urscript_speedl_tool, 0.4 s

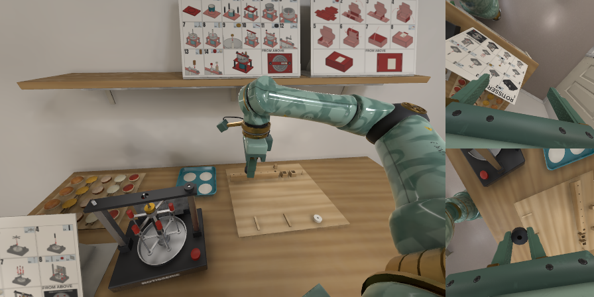R 82 297 336, 0 100 0, 5 0 100, 28. L -722 192 45, 0 100 0, -91 0 -43, 110. Base. Head -25 34. Camera 1544, 0 55 83, 100 0 0

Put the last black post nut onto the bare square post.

speedl(in_tool([0.087, -0.014, -0.065, 0.00, -0.01, -0.93]), a=5) # right
rq_move(213) # right
speedl(in_tool([0.000, 0.000, 0.000, 0.00, 0.00, 0.00]), a=5) # left
rq_move(0) # left
set_base([0.000, 0.000, 0.000])
set_head([0.00, 0.00])
